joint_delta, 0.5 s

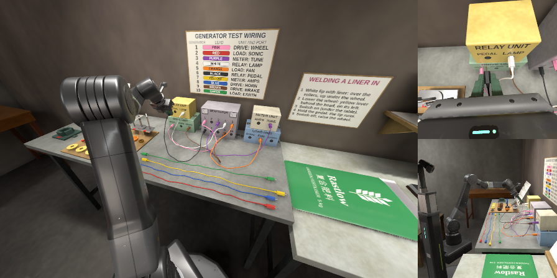R joints 25 36 60 -24 53 41, 625 -407 158, 34 -51 -79, -83 -55 0, 15. Torso joints 240. Base. Head -42 34. Camera -103 -61 500, 61 -55 -57, -67 -74 0

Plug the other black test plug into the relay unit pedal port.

R500518489476505546485 B500500500
